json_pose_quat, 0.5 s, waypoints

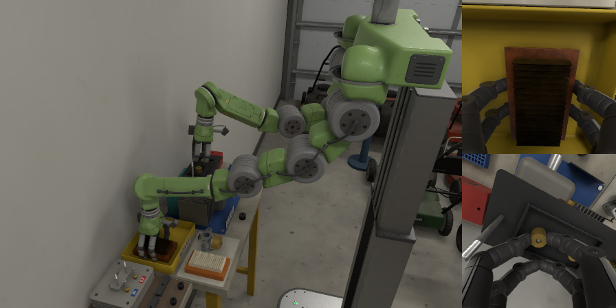R 566 -14 1074, 14 7 -99, -45 89 0, 13, tips 18 -14 146, 18 15 146, -18 5 142, -18 -6 142. L 630 267 881, 0 0 -100, 1 100 0, 72, tips 18 45 147, 18 -43 147, -18 -43 146, -18 45 146. Base. Camera 156 1040 1771, 23 -83 -51, -96 -27 0
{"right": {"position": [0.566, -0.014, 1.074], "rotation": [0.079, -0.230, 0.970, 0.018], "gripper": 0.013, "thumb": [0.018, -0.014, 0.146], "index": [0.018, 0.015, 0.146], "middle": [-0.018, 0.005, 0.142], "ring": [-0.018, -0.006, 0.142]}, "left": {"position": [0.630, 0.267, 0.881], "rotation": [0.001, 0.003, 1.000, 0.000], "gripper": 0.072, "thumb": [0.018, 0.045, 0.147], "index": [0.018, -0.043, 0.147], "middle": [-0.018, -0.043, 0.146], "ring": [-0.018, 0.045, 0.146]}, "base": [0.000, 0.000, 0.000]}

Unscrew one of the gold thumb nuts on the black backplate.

{"right": {"position": [0.559, -0.007, 1.075], "rotation": [0.070, -0.480, 0.873, 0.038], "gripper": 0.000, "thumb": [0.018, 0.003, 0.138], "index": [0.018, -0.010, 0.135], "middle": [-0.018, -0.008, 0.135], "ring": [-0.018, 0.008, 0.135]}, "left": {"rotation": [0.000, 0.004, 1.000, 0.000], "gripper": 0.071, "thumb": [0.018, 0.046, 0.147], "middle": [-0.018, -0.044, 0.147], "ring": [-0.018, 0.045, 0.147]}}
